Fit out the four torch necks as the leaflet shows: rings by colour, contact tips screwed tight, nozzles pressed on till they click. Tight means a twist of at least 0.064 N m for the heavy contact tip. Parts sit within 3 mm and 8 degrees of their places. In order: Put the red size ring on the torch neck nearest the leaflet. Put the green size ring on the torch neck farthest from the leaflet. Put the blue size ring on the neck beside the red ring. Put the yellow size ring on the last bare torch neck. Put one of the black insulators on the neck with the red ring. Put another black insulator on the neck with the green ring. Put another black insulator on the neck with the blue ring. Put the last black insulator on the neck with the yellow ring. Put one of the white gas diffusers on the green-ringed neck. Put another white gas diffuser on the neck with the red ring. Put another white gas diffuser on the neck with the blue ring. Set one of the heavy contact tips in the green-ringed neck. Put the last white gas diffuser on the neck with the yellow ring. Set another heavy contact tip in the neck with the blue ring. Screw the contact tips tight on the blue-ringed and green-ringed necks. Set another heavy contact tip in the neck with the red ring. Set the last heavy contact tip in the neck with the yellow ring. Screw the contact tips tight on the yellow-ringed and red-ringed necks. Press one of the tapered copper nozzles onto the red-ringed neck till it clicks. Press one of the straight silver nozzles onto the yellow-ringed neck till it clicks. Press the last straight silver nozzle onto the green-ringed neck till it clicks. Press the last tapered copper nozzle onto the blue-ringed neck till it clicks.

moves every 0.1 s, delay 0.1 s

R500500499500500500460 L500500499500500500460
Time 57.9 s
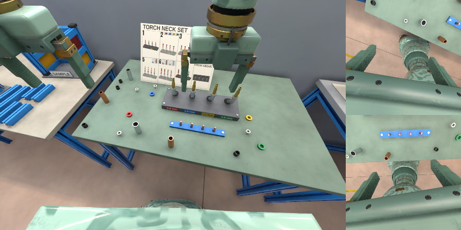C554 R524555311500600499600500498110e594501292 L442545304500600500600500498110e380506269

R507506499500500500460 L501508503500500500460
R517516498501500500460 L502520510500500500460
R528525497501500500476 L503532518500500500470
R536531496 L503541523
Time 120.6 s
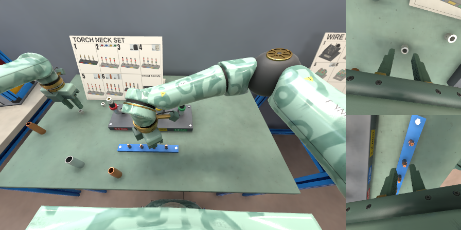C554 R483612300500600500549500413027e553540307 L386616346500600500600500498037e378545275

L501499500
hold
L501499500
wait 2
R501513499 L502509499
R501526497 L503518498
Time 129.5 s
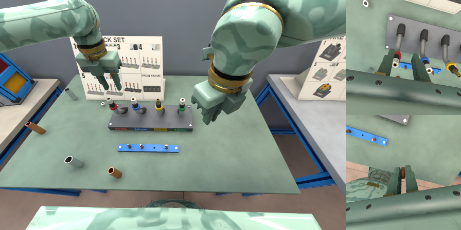C554 R527571298501600500587500549010e597504292 L445580340501600500600499498037e392526290

L461527520
L462529520
L463532519
L465534518501500501500
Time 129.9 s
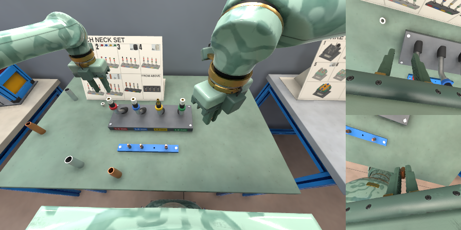C554 R527571299501600500587499549010e597504292 L427592349501600499600499498037e388534288

L468537517
L472538515
L481534510
L490527505
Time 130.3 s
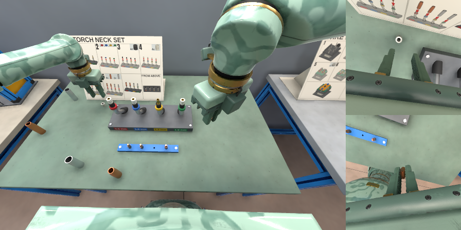C554 R527571299501600500587499549010e597504292 L413608356500600499600500498037e389543289

L496515502
L499505501
hold
hold
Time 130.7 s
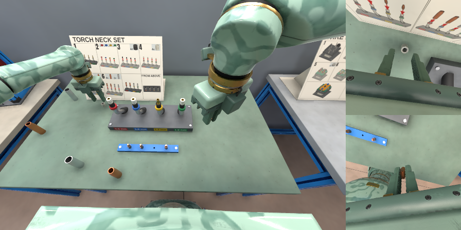C554 R527571299501600500587499549010e597504292 L410615358500600500600500498037e390547289

hold
hold
L501508499
L502517499
L502521500
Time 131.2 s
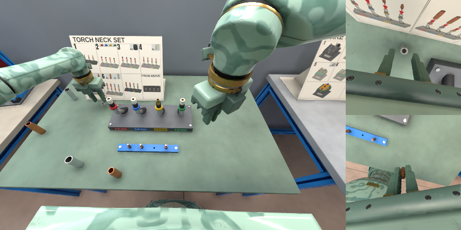C554 R527571299501600500587499549010e597504292 L411618358500600500600500498037e390547289

L501518500
L500511499
L500504499
hold
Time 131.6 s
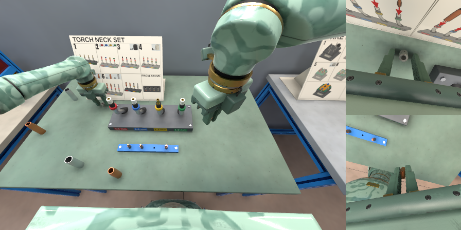C554 R527571298501600500587499549010e597504292 L411624358500600500600500498037e392551290

L500500500
L500500500500500500494
hold
hold
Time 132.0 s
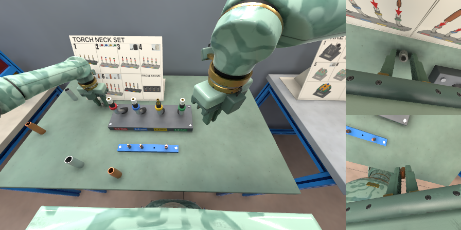C554 R527571299501600500587499549010e597504292 L411625358500600500600500498031e392551290

L500499499500500500469
hold
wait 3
L500498500
L500496500
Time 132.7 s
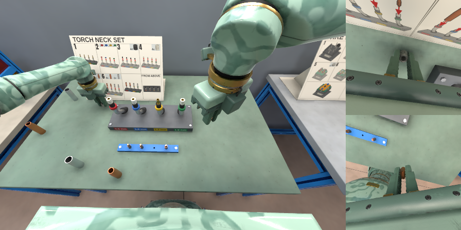C554 R527571299501600500587499549010e597504292 L411625358500600500600500498017e392551290

L500493500
L501490499
L502484498
L505477497
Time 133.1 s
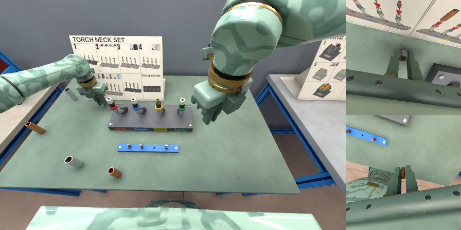C554 R527571299501600500587499549010e597504292 L411622358500600500600500498017e392550290

L515468494
L526462491
L533462487
L537464485
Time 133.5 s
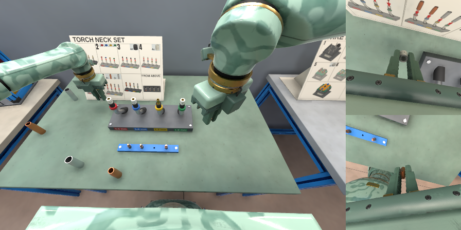C554 R527572299501600500587499549010e597504292 L417609356500600501600500498017e389544289

L539467485e505479506
L541469484
L542470483
L543471483
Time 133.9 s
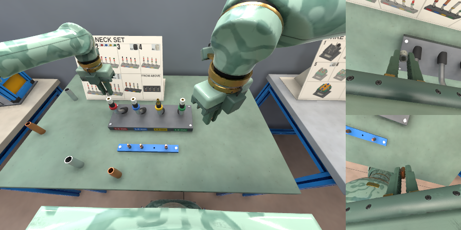C554 R527571298501600500587499549010e597504292 L433595349499600501600501498017e391535290

L544473483
L545474483
L545475483
L545476483
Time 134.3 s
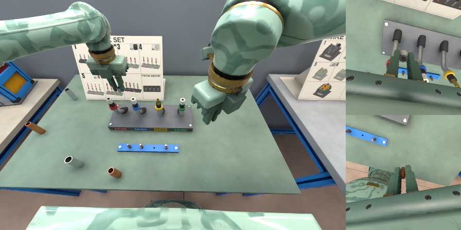C554 R527571298501600500587499549010e597504292 L452583342499600500600501498017e397527295

L546477482
L546479482500500499500
L546481482
L545485482
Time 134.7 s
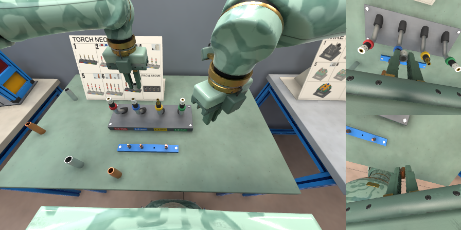C554 R527571298501600500587499549010e597504292 L471573335499600500600501498017e408519300

L537494486
L526501490
L513503495
L504501498
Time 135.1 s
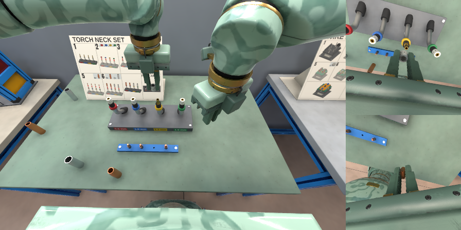C554 R527571298501600500587499549010e597504292 L487570329500600500600500498017e419514303

hold
hold
L500509497504500500500
L500518496508500500500
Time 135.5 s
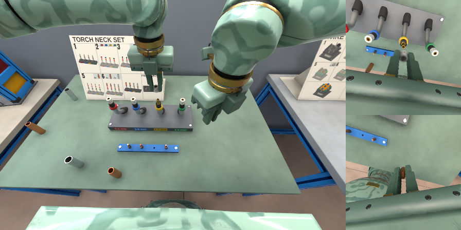C554 R527571298501600500587500549010e597504292 L488571329500600501600500498017e420514303

L500520497510500500500
L500516498511500499500
L500513498509500499500
L500509498506500500500
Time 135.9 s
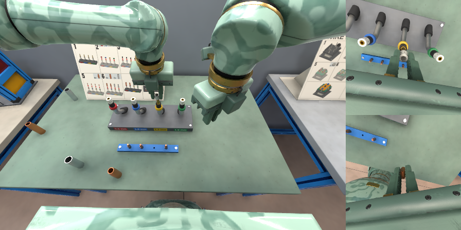C554 R527571298500600500587500549010e597504292 L489579328500599516600500498017e418518303

L500505501
L500502503500500500500
L500502505497500500500
L500503505493500500500
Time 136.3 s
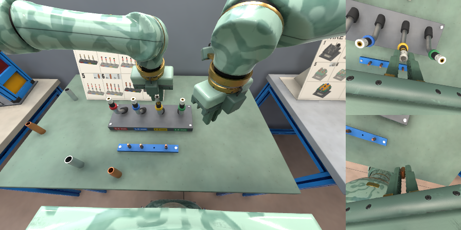C554 R527571299501600500587499549010e597504292 L489581328500598518600500498017e418519304

L500504502488500500500
L500503500487500500500
L500502499491500500500
hold
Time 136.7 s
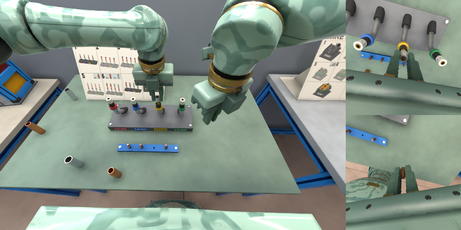C554 R527571298501600500587499549010e597504292 L489582329500600501600500498017e419521305

hold
hold
hold
L500504500
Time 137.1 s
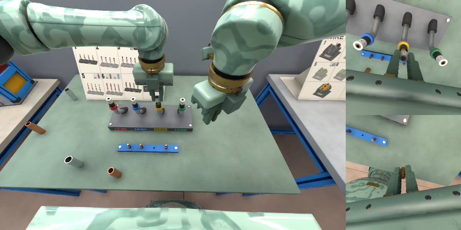C554 R527571298501600500587499549010e597504292 L489582329500600500600500498017e420521305

L500507499
L500508499
L500506499
hold
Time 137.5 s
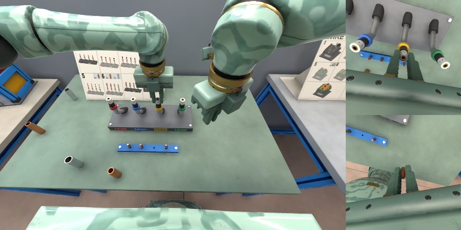C554 R527571298501600500587500549010e597504292 L489585329500600500600500498017e420523305

L500500500500500500520
L500498500
L500495500
L500490499
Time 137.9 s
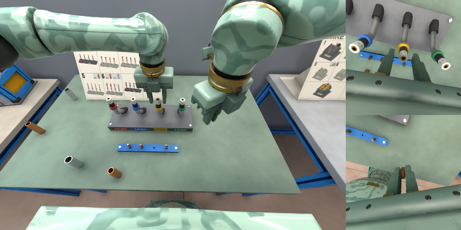C554 R527571298501600500587500549010e597504292 L489585329500600500600500498037e420523305

L499486498
L496480493
L491478486
L484491474e481495492
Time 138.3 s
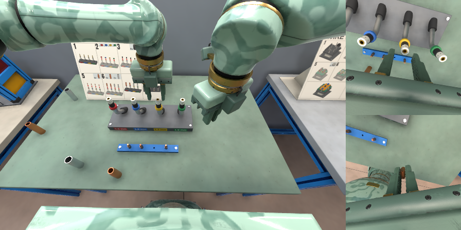C554 R527571298500600500587500549010e597504292 L487578327500600500600500498037e419519304

L479509464500500500490
L477523462
L478530465
L481535468499499501500
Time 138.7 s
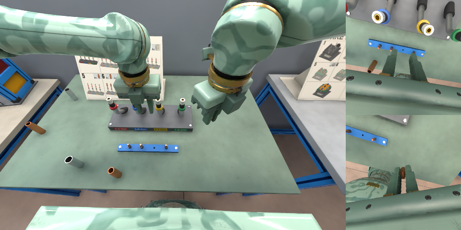C554 R527571299500600500587500549010e598504292 L479583313500600501600500498027e409519300

L484538471
L486542476
L488543481
L493536487
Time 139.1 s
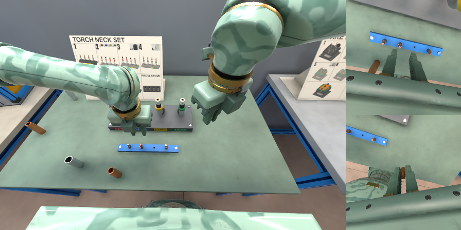C554 R527571299500600500587500549010e597504292 L472601302500600500600500499027e402529298

L497527493
L499515498
hold
hold
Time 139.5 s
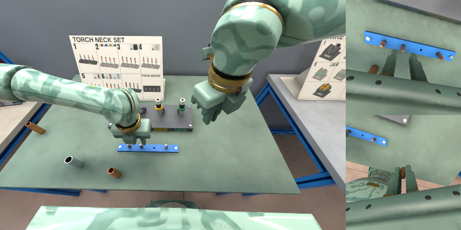C554 R527571298501600500587499549010e597504292 L471611299500600500600500499027e401537298

L500499499
R499500502 L500502499
R494500511 L500513500
R487499523500499501500 L499524500
R481499535 L499525500e500522498
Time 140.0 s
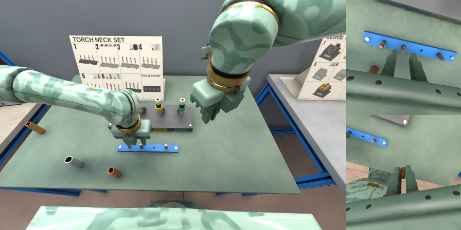C554 R526572301501600500587500549010e596505293 L471613300500600500600500499027e401539298

R478499541 L500520500
R477499543 L500512499
R478500542 L500505499500500499494
R482499535
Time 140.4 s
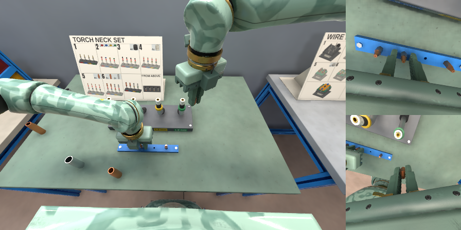C554 R518572315500600499587500550010e586506298 L471622299499600500600501499027e401546297

R486499526501499500500 L500499500500500500473
R493499514 L500499499
R498500504
hold
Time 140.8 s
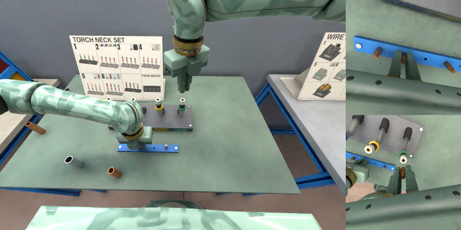C554 R511572329500600500586500551010e577507301 L471622299500600500600500499010e401547297

hold
L500498500
L500496500
L500492499
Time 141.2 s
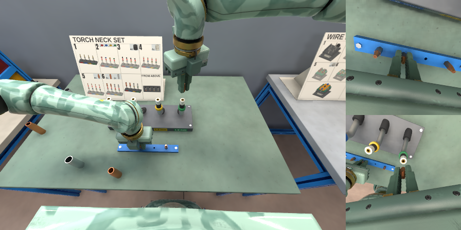C554 R511572329500600500586500551010e577507301 L471622299500600500600500499010e401546297

L500488499
L500480500
L500471501500499500500
L500459504500497500500
